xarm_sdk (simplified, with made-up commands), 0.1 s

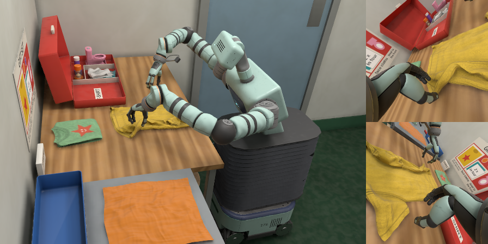R 562 -185 870, 0 0 -100, 75 66 0, 42, tips 12 12 104, 18 66 105, 3 67 105. L 691 86 845, 3 -3 -100, -73 69 -5, 33, tips 13 -17 105, 18 -62 105, 4 -63 105. Base. Camera 917 1317 1671, -27 -79 -55, -96 28 7
right.set_servo_cartesian([561.7, -184.9, 870.1, -179.8, 0.1, 131.5])
right.set_gripper_position(439)
right.move_thumb(12.3, 12.1, 104.4)
right.move_index(18.0, 66.0, 105.2)
right.move_middle(3.3, 66.6, 105.3)
left.set_servo_cartesian([691.3, 85.6, 844.7, -177.4, 0.1, -133.4])
left.set_gripper_position(345)
left.move_thumb(12.8, -17.3, 104.5)
left.move_index(17.9, -62.0, 105.3)
left.move_middle(3.6, -63.4, 105.1)
base.move(0.0, 0.0, 0.0)

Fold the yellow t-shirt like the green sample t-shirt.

right.set_servo_cartesian([561.7, -184.7, 870.2, -179.8, 0.1, 131.5])
right.set_gripper_position(440)
right.move_thumb(12.5, 12.6, 104.4)
right.move_index(17.9, 65.5, 105.3)
right.move_middle(3.4, 66.2, 105.3)
left.set_servo_cartesian([701.1, 88.0, 834.0, -179.0, 0.1, -130.4])
left.set_gripper_position(322)
left.move_thumb(12.9, -19.0, 104.6)
left.move_index(17.9, -61.0, 105.3)
left.move_middle(2.6, -63.4, 105.1)
base.move(0.0, -0.1, 0.0)
